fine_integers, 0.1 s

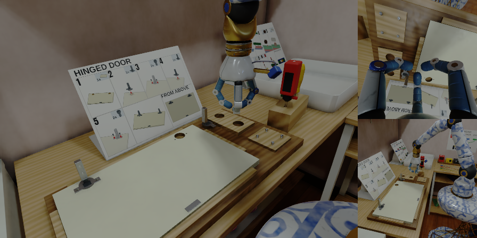R 451 -185 147, 1 1 -100, 32 95 1, 19, tips 0 -19 132, 14 8 132, -14 8 132. Base. Camera 136 256 416, 69 -54 -48, -65 -76 -9
45057,-18471,14661,5105,30921,100,1853,0,-1869,13197,1426,837,13158,-1432,833,13189,0,0,0

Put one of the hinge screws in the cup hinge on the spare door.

43412,-22391,14539,5780,30810,-39,2010,0,-1920,13219,1507,930,13204,-1497,884,13282,-1,0,0
